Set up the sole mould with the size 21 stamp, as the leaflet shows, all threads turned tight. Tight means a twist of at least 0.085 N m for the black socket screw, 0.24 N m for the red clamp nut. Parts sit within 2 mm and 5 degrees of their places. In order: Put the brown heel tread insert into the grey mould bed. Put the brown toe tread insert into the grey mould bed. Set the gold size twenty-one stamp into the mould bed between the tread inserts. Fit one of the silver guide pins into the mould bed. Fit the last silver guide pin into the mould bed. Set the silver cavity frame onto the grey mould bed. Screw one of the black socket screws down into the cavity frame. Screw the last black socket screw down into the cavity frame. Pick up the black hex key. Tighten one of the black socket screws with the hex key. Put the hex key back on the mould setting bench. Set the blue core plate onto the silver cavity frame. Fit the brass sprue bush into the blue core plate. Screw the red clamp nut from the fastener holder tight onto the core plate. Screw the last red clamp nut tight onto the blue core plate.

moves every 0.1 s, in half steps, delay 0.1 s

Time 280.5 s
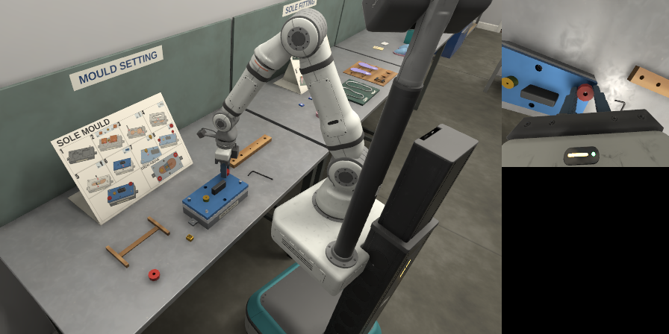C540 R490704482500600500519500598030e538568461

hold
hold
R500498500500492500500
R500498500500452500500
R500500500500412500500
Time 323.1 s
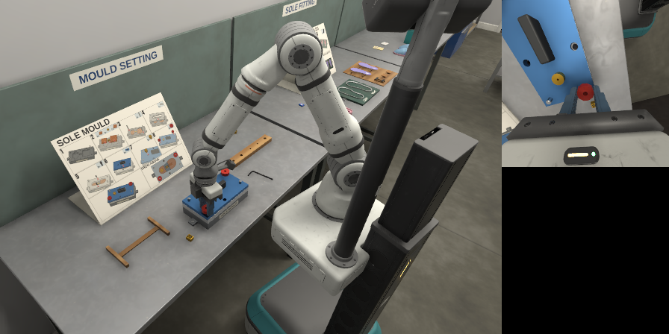C540 R478704435500600500547500412030e532569439

R500500500500608500500
R500500500501608498500
R500500500501608498500
R500500500501608498500
R500500500500610500500
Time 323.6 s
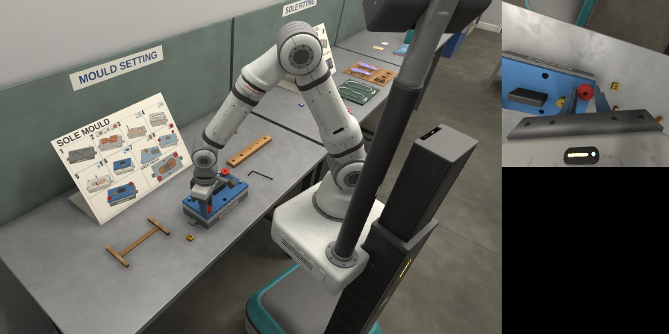C540 R478704435500600500451500413030e531569438

R500500500500610500500
R500500500501608498500
R500500500501608498500
R500500500501610498500
R500500500501610498500
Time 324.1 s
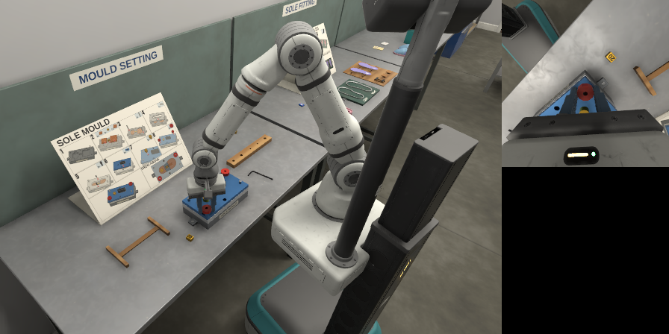C540 R478704435500600500400500504030e532569438

R500500500501608498500
R500500500501608498500
R500500500500586500500
R500500500500546500500
hold
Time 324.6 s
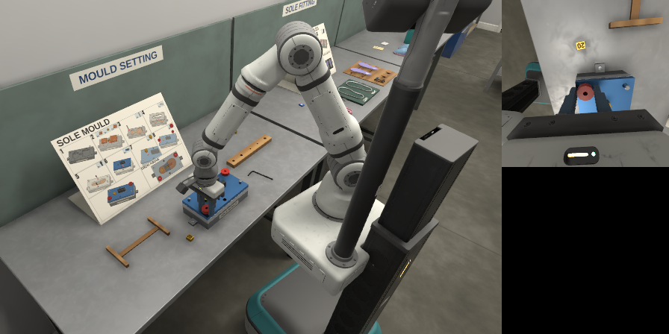C540 R478704435500600500425500566031e531569438

R500500500500504500500
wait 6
R500502500500502500510
R500502500500502500509
hold
hold
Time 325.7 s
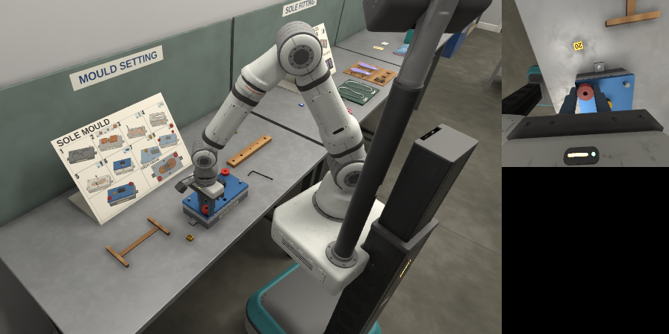C540 R478704435500600500425500567036e531569438

R500500500500500500500
hold
R500492500
R500482500
R500466500499500504506
R498450499498500510500
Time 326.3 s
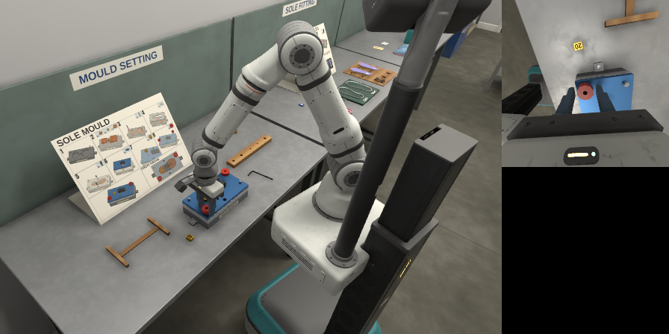C540 R478702435500600500426500567040e534567439

R496432499499500519517
R494416500499500525500
R494410500498500529512
R494416500498500529500
R494434500500500523505
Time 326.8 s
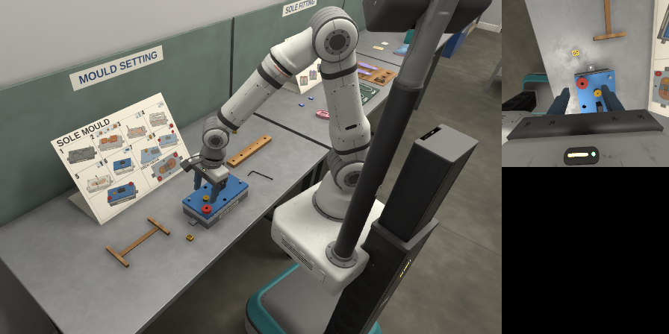C540 R477682435479598499427485567066e557558440

R494456500501500515500
R498476499499500508500
hold
R500498500
hold
